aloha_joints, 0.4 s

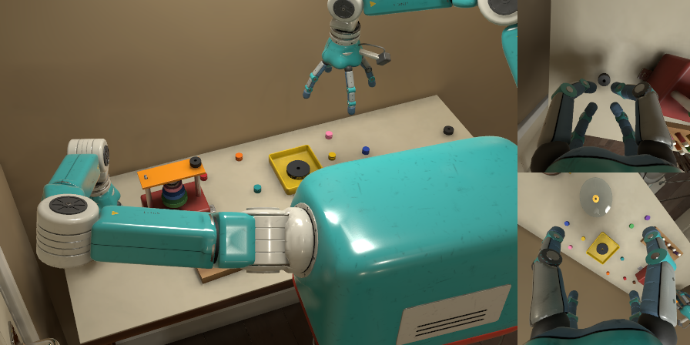R joints 143 25 -118 80 -27 71 146, 419 11 306, 0 0 -100, 0 100 0, 126, tips 0 -73 123, 72 0 123, 0 72 123, -72 0 123. L joints 43 101 -59 103 -81 69 -7, 367 542 75, 0 -1 -100, 93 -36 0, 32, tips 0 23 123, 23 0 123, 0 -23 123, -23 0 123. Torso joints 408. Base. Camera -665 475 1230, 68 -18 -71, -26 -97 0
[0.757, 1.757, -1.026, 1.797, -1.413, 1.205, -0.122, 0.26, 0.000, 0.023, 0.123, 0.023, 0.000, 0.123, 0.000, -0.023, 0.123, -0.023, 0.000, 0.123, 2.495, 0.428, -2.065, 1.396, -0.480, 1.246, 2.546, 1.00, 0.000, -0.073, 0.123, 0.072, 0.000, 0.123, 0.000, 0.072, 0.123, -0.072, 0.000, 0.123, 0.408, 0.000, 0.000, 0.000]

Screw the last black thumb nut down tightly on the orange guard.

[0.736, 1.735, -1.037, 1.789, -1.435, 1.175, 0.009, 0.30, 0.000, 0.026, 0.123, 0.026, 0.000, 0.123, 0.000, -0.026, 0.123, -0.026, 0.000, 0.123, 2.495, 0.428, -2.064, 1.395, -0.480, 1.247, 2.546, 1.00, 0.000, -0.073, 0.123, 0.072, 0.000, 0.123, 0.000, 0.072, 0.123, -0.072, 0.000, 0.123, 0.408, 0.000, 0.000, 0.000]
